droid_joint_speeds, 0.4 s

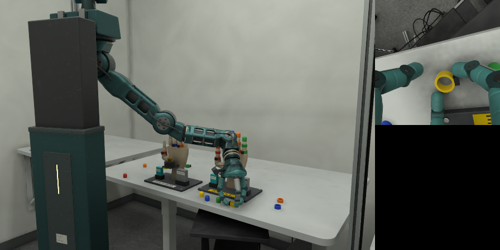R joints 73 42 39 -53 -78 -89, 127 -538 21, -19 -9 -98, 88 43 -21, 43, tips 0 -30 152, 26 15 153, -26 15 152. Torso joints 640. Base. Camera -947 -744 459, 93 34 -14, 34 -94 0

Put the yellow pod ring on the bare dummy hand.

[0.00, 0.02, -0.06, -0.01, 0.02, 0.03, 0.78, 0.000, 0.012, 0.000, -0.014, -0.006, 0.000, 0.010, -0.005, 0.000, 0.000, 0.000, 0.000, 0.000]
